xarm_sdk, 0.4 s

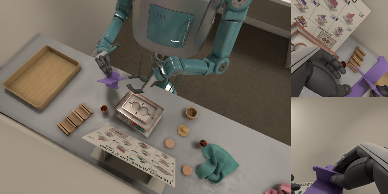R 375 -207 276, 67 72 -21, 56 -29 78, 0, tips 16 41 124, 23 56 125, 7 53 126. L 384 -94 266, -7 -95 -30, -75 -15 65, 24, tips 15 -27 125, 23 -66 126, 6 -66 125. Base. Camera 798 73 1009, -43 -9 -90, -31 95 6
right.set_servo_cartesian([375.0, -206.6, 276.0, 105.1, -36.2, 128.0])
right.set_gripper_position(0)
right.move_thumb(16.4, 41.0, 124.5)
right.move_index(23.3, 55.5, 125.4)
right.move_middle(7.5, 52.8, 125.6)
left.set_servo_cartesian([384.3, -94.1, 265.9, 115.0, -44.3, -22.3])
left.set_gripper_position(213)
left.move_thumb(15.0, -27.1, 124.6)
left.move_index(23.5, -66.3, 125.6)
left.move_middle(6.1, -65.9, 125.3)
base.move(0.0, 0.0, 0.0)

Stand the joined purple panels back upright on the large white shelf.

right.set_servo_cartesian([374.9, -206.7, 276.1, 105.0, -36.2, 128.0])
right.set_gripper_position(1)
right.move_thumb(19.0, 66.4, 112.7)
right.move_index(21.1, 42.6, 120.4)
right.move_middle(5.2, 38.8, 117.5)
left.set_servo_cartesian([382.8, -114.2, 264.0, 114.4, -39.3, -21.9])
left.move_thumb(15.0, -27.0, 124.7)
left.move_index(23.4, -66.2, 125.6)
left.move_middle(6.0, -66.1, 125.4)
base.move(0.0, -0.1, 0.0)
